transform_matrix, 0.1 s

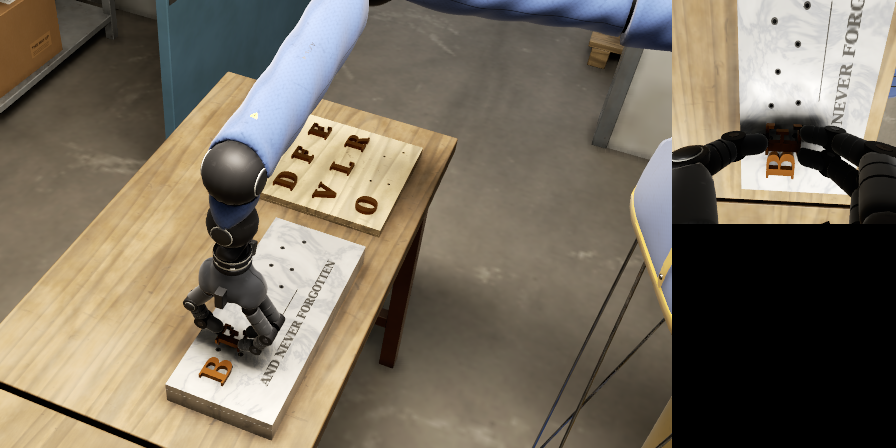R 814 13 58, 0 0 -100, -94 34 0, 35, tips 0 -30 159, 15 27 161, -15 27 161. Base. Camera 716 916 1182, -4 -73 -69, -100 -2 8
matrix: -0.344 -0.939 0.002 0.814 -0.939 0.344 -0.002 0.013 0.001 -0.002 -1.000 0.058; gripper: 0.035; thumb: 0.000 -0.030 0.159; index: 0.015 0.027 0.161; middle: -0.015 0.027 0.161
base: 0.000 0.000 0.000

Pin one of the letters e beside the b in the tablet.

matrix: -0.344 -0.939 0.002 0.814 -0.939 0.344 -0.001 0.014 0.000 -0.003 -1.000 0.057; gripper: 0.021; thumb: 0.000 -0.022 0.155; index: 0.015 0.020 0.158; middle: -0.015 0.020 0.158
